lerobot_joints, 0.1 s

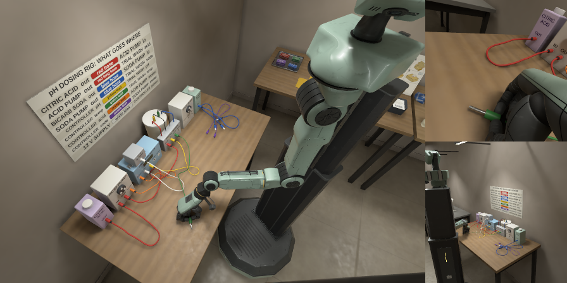R joints 33 -10 98 19 -56 -9, 467 -146 860, 6 24 -97, 90 -43 -6, 1, tips 22 41 128, 25 69 129, 8 52 87, -13 49 77. Torso joints 830. Base. Camera 629 222 1976, -37 -50 -78, -82 57 3
{"j1.pos": 33.3, "j2.pos": -10.1, "j3.pos": 97.6, "j4.pos": 19.2, "j5.pos": -55.9, "j6.pos": -9.3, "grip.pos": 1, "thumb_x.pos": 22.4, "thumb_y.pos": 40.6, "thumb_z.pos": 127.7, "index_x.pos": 24.7, "index_y.pos": 68.8, "index_z.pos": 129.4, "middle_x.pos": 7.8, "middle_y.pos": 52.3, "middle_z.pos": 86.6, "ring_x.pos": -13.2, "ring_y.pos": 48.7, "ring_z.pos": 77.3, "t1.pos": 830.2, "forward.pos": 0.0, "left.pos": 0.0, "turn_left.pos": 0.0}

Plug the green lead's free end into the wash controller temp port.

{"j1.pos": 34.6, "j2.pos": -10.5, "j3.pos": 102.4, "j4.pos": 15.9, "j5.pos": -61.1, "j6.pos": -3.4, "grip.pos": 0, "thumb_x.pos": 23.4, "thumb_y.pos": 46.6, "thumb_z.pos": 125.7, "index_x.pos": 25.7, "index_y.pos": 62.8, "index_z.pos": 127.4, "middle_x.pos": 7.8, "middle_y.pos": 52.3, "middle_z.pos": 82.6, "ring_x.pos": -13.2, "ring_y.pos": 48.7, "ring_z.pos": 74.3, "t1.pos": 830.3, "forward.pos": 0.1, "left.pos": 0.0, "turn_left.pos": 0.0}
